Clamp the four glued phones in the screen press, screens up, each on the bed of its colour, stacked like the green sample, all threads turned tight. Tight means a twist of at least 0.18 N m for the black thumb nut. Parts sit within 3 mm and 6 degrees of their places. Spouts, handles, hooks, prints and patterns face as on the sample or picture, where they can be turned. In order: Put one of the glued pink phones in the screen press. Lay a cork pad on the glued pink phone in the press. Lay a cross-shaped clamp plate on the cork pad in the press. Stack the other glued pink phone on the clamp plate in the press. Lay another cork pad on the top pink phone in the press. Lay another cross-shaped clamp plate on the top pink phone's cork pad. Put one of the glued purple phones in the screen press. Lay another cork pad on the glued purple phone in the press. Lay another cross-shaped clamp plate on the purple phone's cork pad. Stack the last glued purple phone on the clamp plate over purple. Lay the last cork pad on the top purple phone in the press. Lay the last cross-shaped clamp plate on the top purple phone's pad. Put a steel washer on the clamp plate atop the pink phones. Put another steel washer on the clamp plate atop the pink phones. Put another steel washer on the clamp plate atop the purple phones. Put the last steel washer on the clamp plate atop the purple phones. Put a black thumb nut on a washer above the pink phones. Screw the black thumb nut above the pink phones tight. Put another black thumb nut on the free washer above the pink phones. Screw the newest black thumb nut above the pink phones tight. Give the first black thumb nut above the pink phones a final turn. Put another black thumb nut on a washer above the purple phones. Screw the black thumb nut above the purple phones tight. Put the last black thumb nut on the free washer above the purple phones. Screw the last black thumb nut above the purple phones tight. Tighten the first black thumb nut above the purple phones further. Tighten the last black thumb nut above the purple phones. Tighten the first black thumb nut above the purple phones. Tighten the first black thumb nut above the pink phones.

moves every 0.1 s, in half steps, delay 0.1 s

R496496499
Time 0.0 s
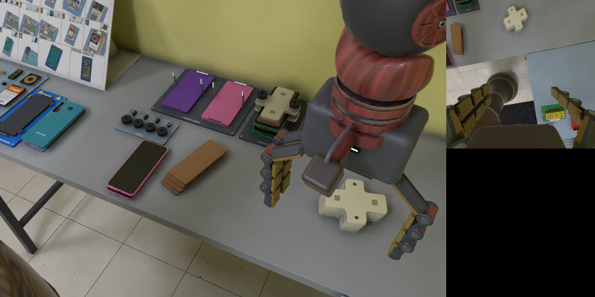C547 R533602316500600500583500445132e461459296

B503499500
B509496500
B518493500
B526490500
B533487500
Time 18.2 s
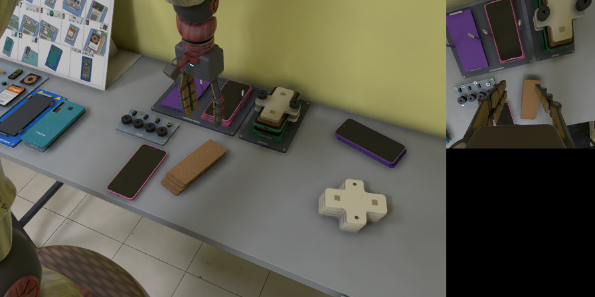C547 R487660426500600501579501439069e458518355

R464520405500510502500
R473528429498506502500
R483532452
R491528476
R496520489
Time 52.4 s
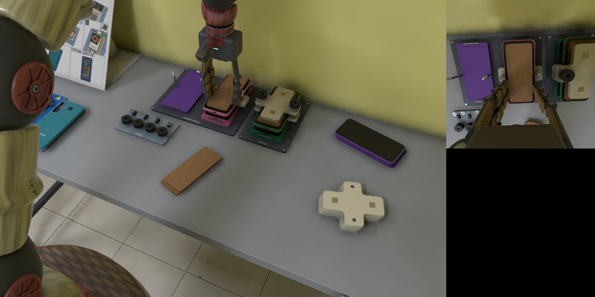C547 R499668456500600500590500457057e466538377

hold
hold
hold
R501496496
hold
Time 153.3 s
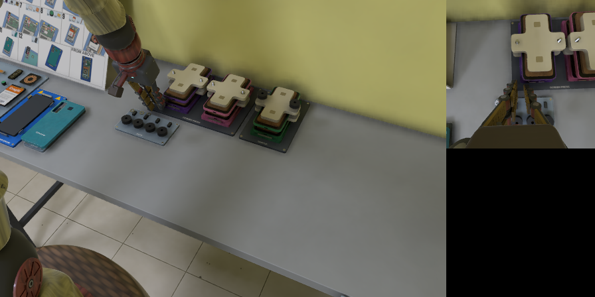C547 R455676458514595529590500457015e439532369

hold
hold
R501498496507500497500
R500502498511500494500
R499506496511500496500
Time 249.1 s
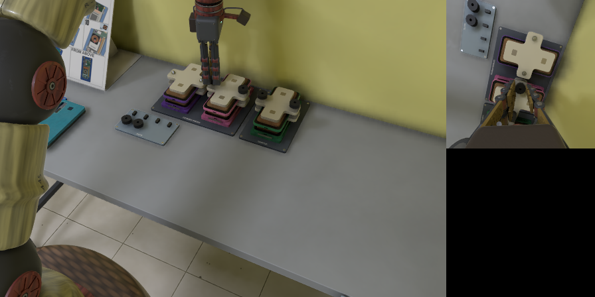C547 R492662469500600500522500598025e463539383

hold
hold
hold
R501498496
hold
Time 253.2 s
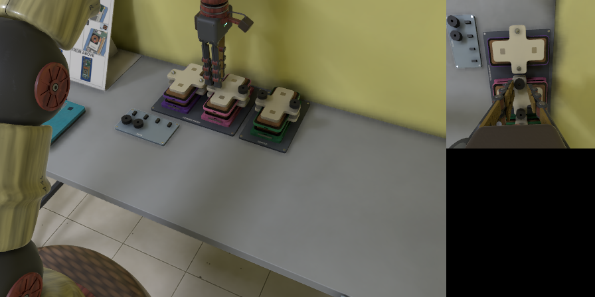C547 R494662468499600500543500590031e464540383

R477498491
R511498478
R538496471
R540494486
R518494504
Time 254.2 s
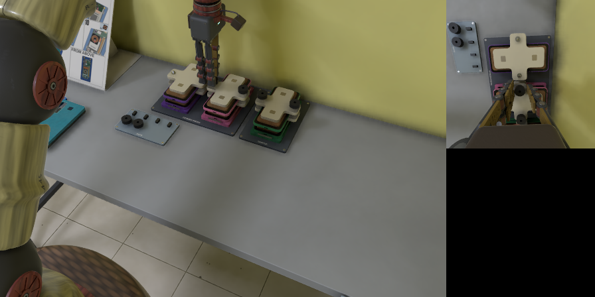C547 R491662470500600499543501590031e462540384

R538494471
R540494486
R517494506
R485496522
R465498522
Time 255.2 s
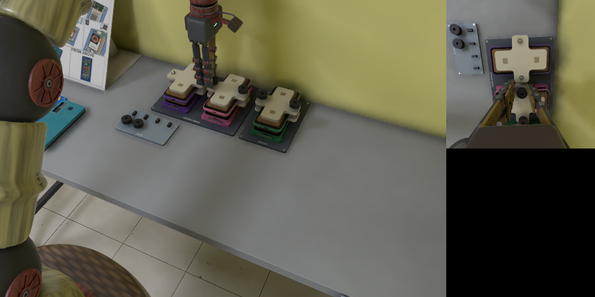C547 R490663469500600500543500590031e462539382

R518496504
R485496522
R465498522
R465498511
R479498492
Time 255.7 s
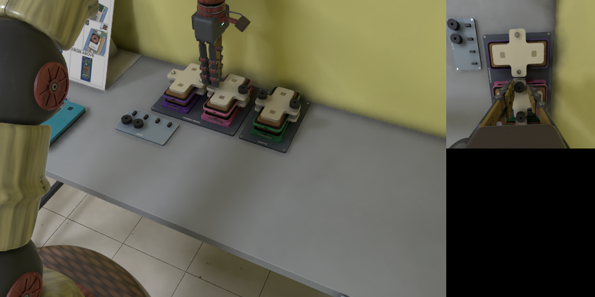C547 R493662469500600500543500590031e463541383

R513496476
R539494469
R538494475
Re511502506
hold
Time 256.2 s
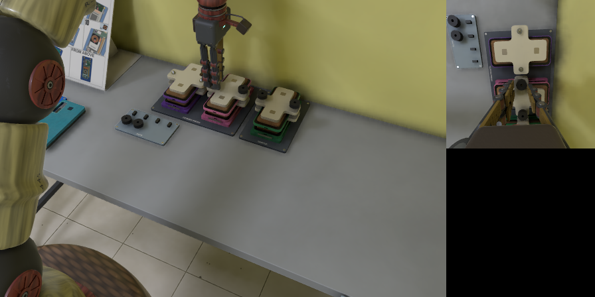C547 R495663466500600501543500590031e464539381

hold
R499496496
R500496502
R502496513
R492496521
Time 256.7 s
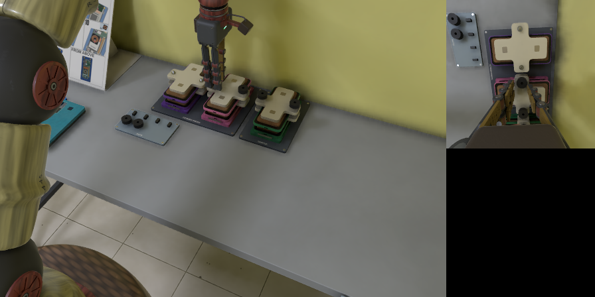C547 R495663466500600500543500590031e464538381

R477498524
R466498516
R469498502
R488496487
R524496472
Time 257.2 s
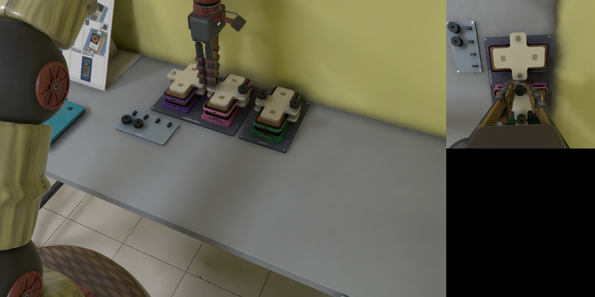C547 R490663470500600500543500590031e462540384

R544494476
R536496491
R506496511
R473496523
R468498516
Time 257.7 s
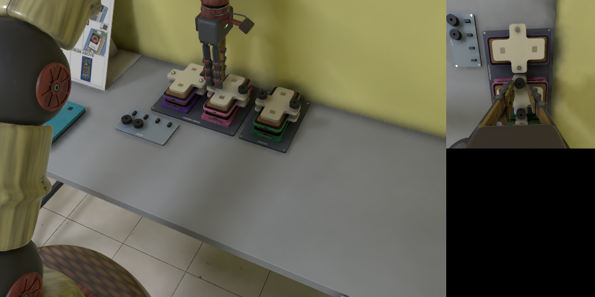C547 R496663468499600500543500590031e464540383

R485496503
R504496489
hold
hold
hold
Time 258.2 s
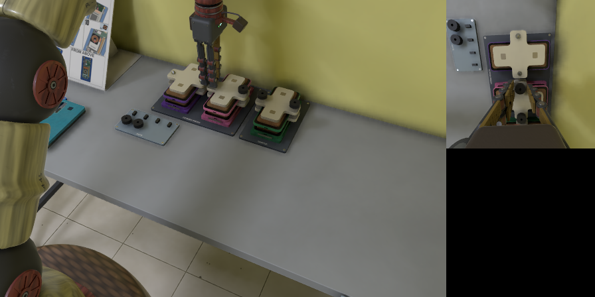C547 R493663468500600500543500590031e463539383

hold
hold
hold
R501496496502500500486
hold
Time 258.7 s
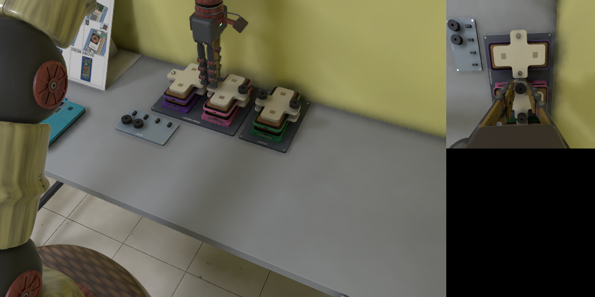C547 R492663468500600500543500590031e463539383

hold
R500496498
hold
hold
hold
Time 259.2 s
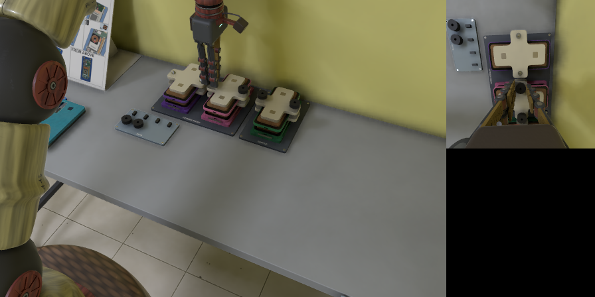C547 R492663468500600501543499590025e463539382

hold
hold
hold
R502496498500524500500
R502496498500568500500
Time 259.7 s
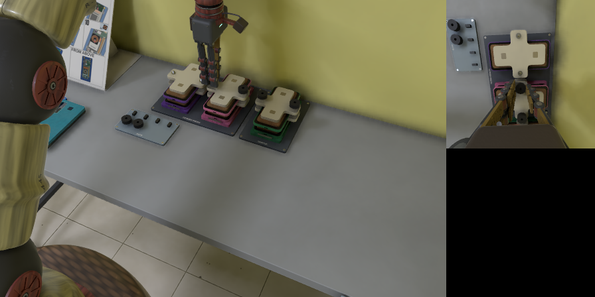C547 R492663468500600501543499590024e463539382

R502496498500604500500
R502498498500618500500
R503498496500596500500
R503498496500554500500
hold
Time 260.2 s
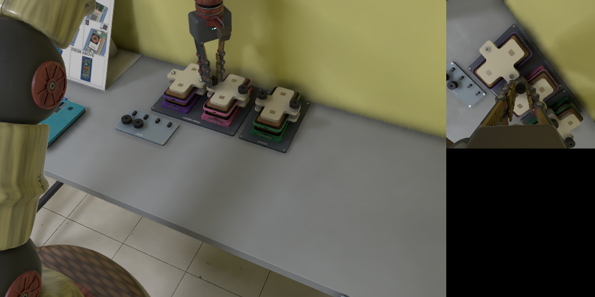C547 R493663468500600501592500540024e463539383

hold
hold
R503496496500520500500
R503496496500538500500
R503496496500548500500
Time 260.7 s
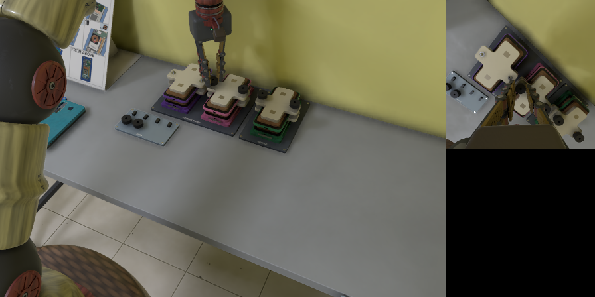C547 R493663468500600501595500532024e463539383

R503496495500548500500
R503496495500534500500
R501496496
hold
hold
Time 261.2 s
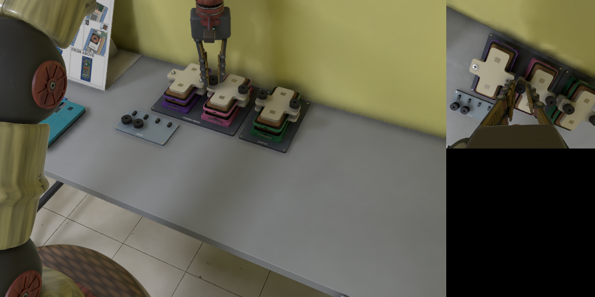C547 R493663468500600501600500503024e463539383

R501496496500504500510
R501496496500504500508
hold
hold
hold
hold
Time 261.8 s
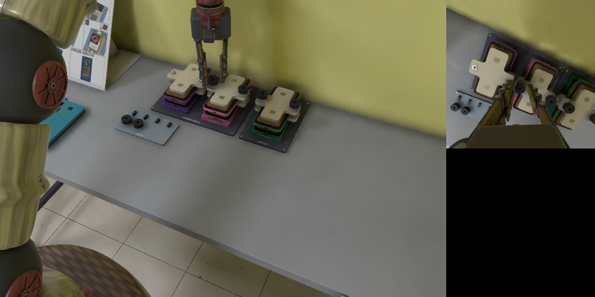C547 R493663468500600500600500501032e463539382

R500492498
R500486498
R512478492500494500500
R528476483500484500500
R544480476500466500500
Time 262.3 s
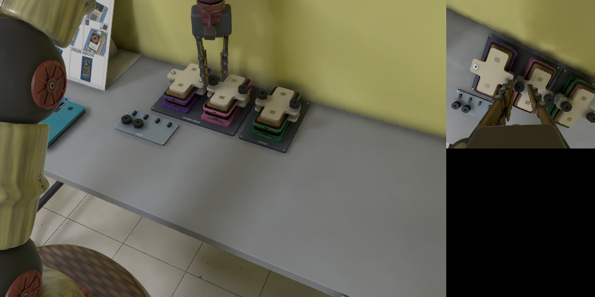C547 R494660468500600500600500503032e463539382

R550490473500444500500
R548496473500428500500
R546498473500422500500
R546500475500430500500
R546506475500442500500
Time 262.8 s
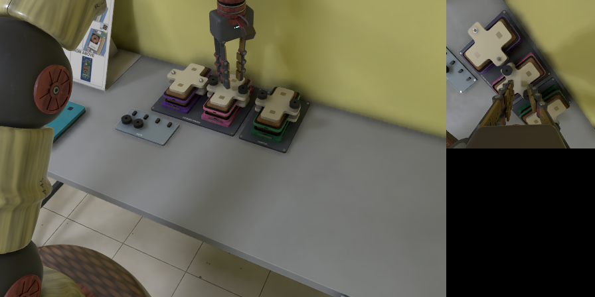C547 R505659463500600500588500548032e468537379

R539512479500462500500
R521516486500482498500
R506514493
hold
hold
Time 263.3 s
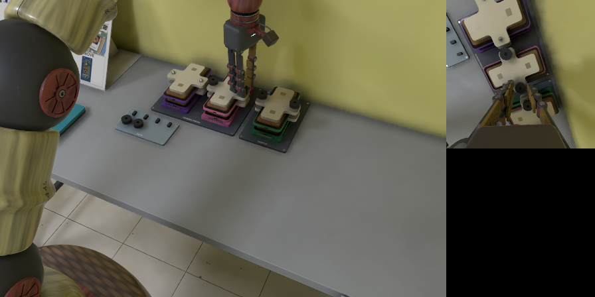C547 R512663459500600500570499571032e472539378

hold
hold
R500496498500500500484
R500496498
hold
hold
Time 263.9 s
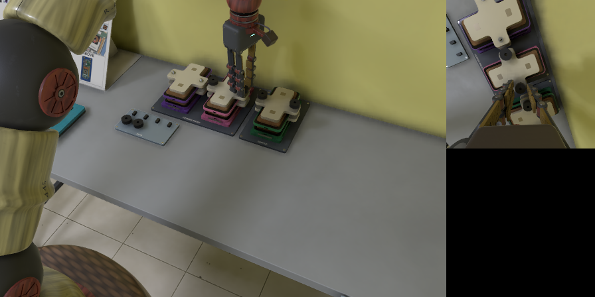C547 R512663459501600500570499571032e472539378

hold
hold
hold
hold
hold
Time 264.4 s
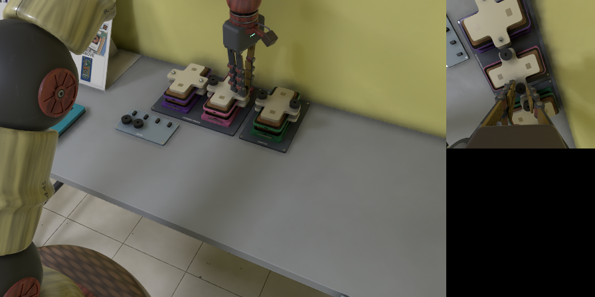C547 R512663459501600500570499571024e472539378

hold
R502496498502502500500
R502496498502518500500
R502496498502536500500
R502496498500546500500
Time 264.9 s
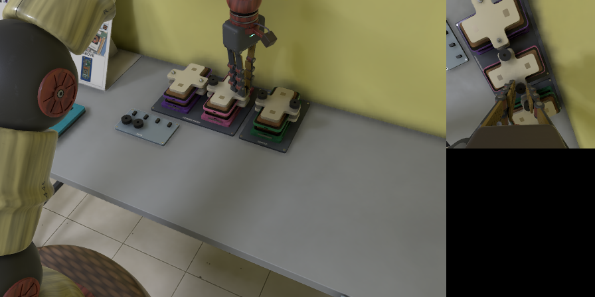C547 R512663459500600500575499566024e472539378

R502496498500548500500
R502496498502550500500
R502496498502548500500
R502496498500532500500
hold
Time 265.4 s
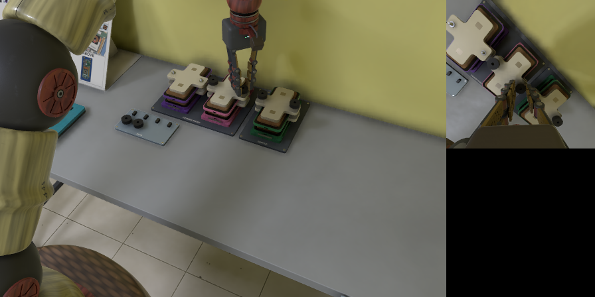C547 R512663459500600500595500533024e472539378

hold
hold
R500496498500500500500
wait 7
R500496498500500500510
R500496498500500500508
hold
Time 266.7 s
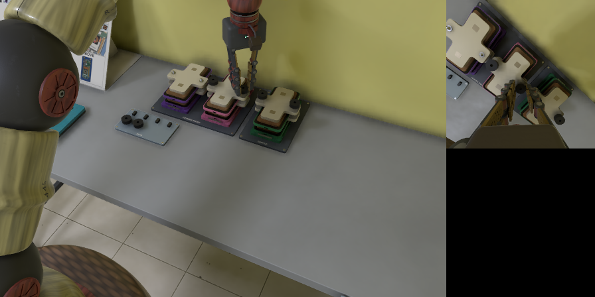C547 R512663459500600500595500531024e472539378

hold
hold
hold
R499494496
R501486496502502500500
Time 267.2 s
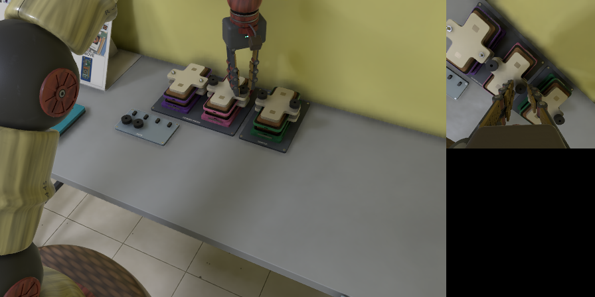C547 R512663459500600500595500531032e472539378

R499476496
R479468492
R454468487
R428478481500498500500
R413490478500494500500
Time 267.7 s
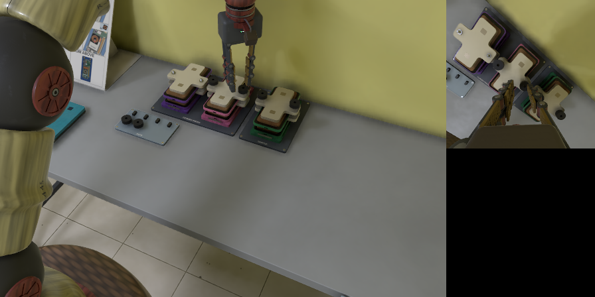C547 R508658458500600501595500530032e470535376

R403498476500482500500
R405496477500472500500
R405496475500462500500
R405496475500458502500
R405496477500452502500
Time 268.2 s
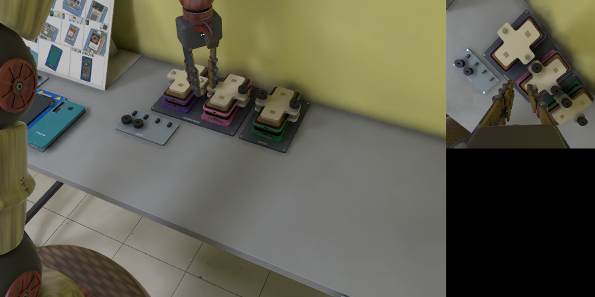C547 R485657453501600501589499546032e458527371

R405496477500450502500
R405496477500450500500
R405496477500454502500
R405496475500456502500
R409502477500462502500
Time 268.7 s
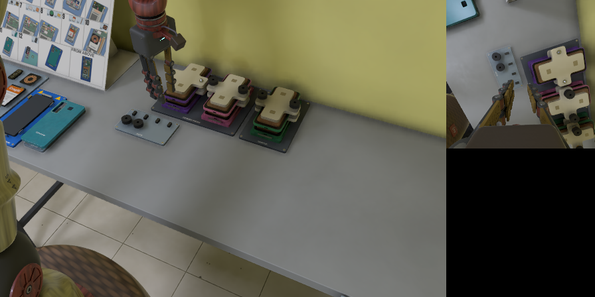C547 R461657447501600501563499578032e446521367

R424522481500472500500
R446546485500480502500
R473562491
R493564494
R501548496
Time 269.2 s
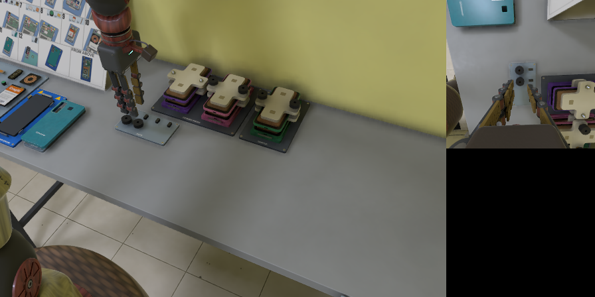C547 R444665443500600501543499590032e439523368

R501528496
hold
R501498496
hold
hold
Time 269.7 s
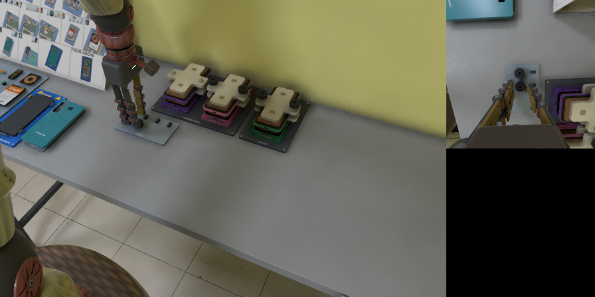C547 R444673443500600501543500590032e439526372

hold
R500504498
R500510498
R500514498
R500512498
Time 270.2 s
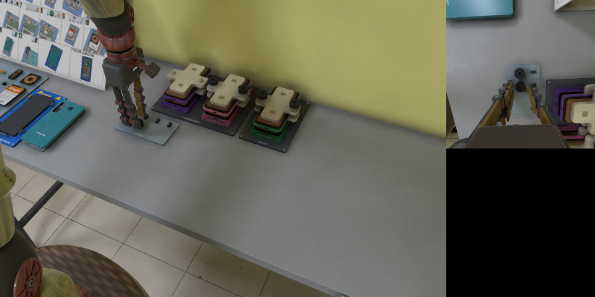C547 R444674443500600501543500590032e439527373

R500508498
hold
hold
R501496496500500500489
hold
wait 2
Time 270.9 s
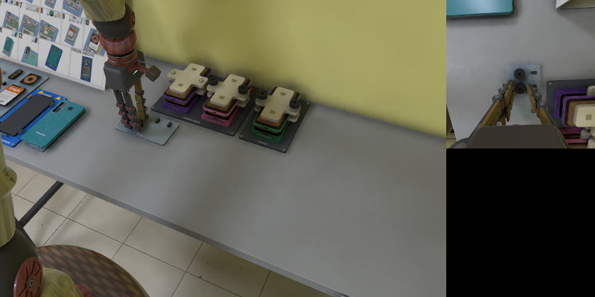C547 R444676443500600501543500590032e439528374

hold
hold
hold
hold
R500488498
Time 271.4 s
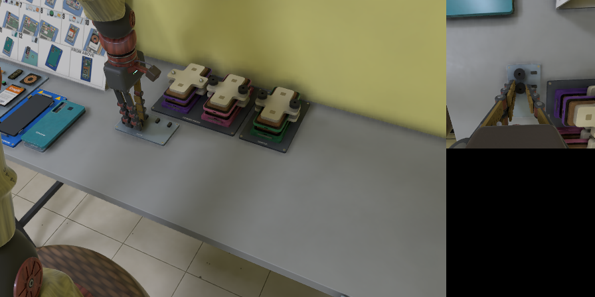C547 R444676443500600501543500590025e439528374

R500478498
R500458498
R498442498
R500422498500498500500
R504416501
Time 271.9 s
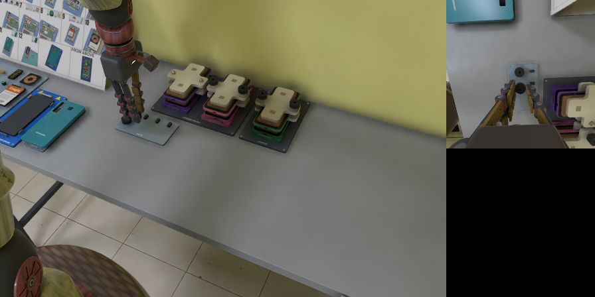C547 R444668443500600501543499590024e439525370

R524430515500494500500
R547454530500492500500
R565480544498488500500
R572492549500488500500
R574498550500486498500
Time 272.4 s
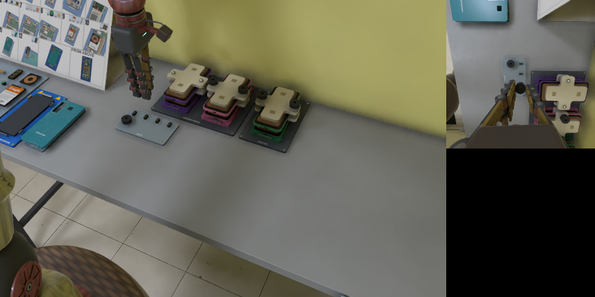C547 R453656450499600500537500593024e442521367

R574496548502486498500
R574496548502486498500
R574496550502488500500
R576498550500490498500
R572498547500492498500
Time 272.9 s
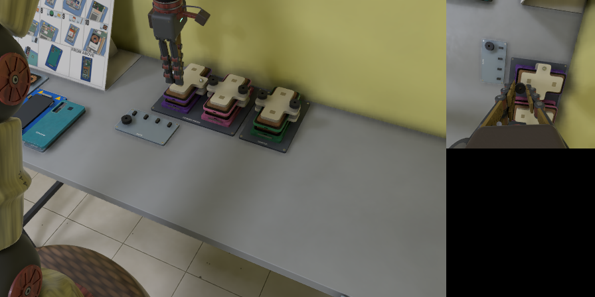C547 R472656463499600500526500597024e451529376

R563502541
R551510533
R531516518
R511516504
hold
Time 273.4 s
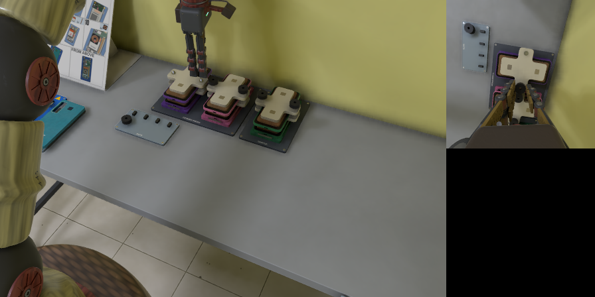C547 R485659472500600500523500597024e458539383

R497500495
hold
hold
hold
hold
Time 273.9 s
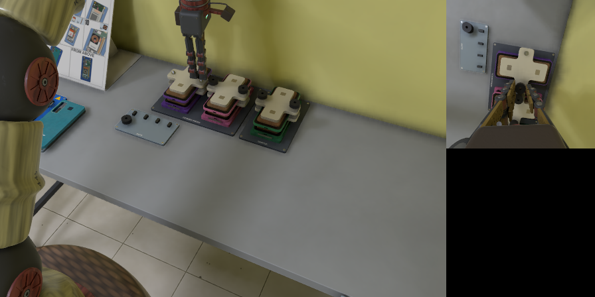C547 R484660472500600500523500597024e458539383

hold
R501498496
R503502496
R503504496
R500504498
R500504498
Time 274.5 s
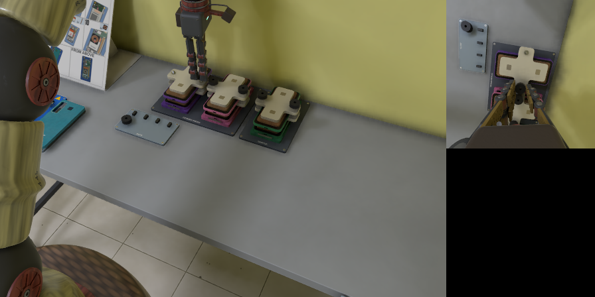C547 R485661472500600500523500597024e459540384

R500504498
R501502496
hold
hold
R501500496500530500500
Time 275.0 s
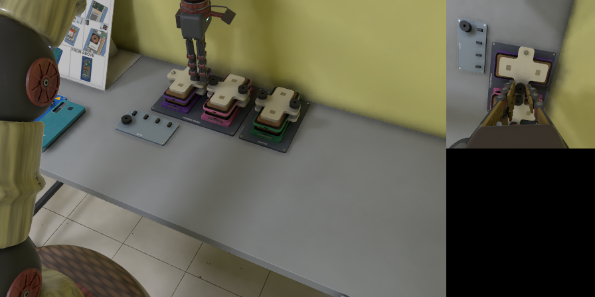C547 R484662472500600500523499597024e459540384

R500500498500556500510
R500500498500550500506
hold
hold
hold
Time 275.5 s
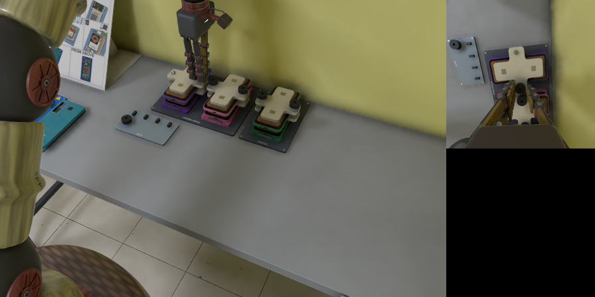C547 R484662472500600500549500587027e459541384

hold
R501494496502500500500
R501494496
hold
hold
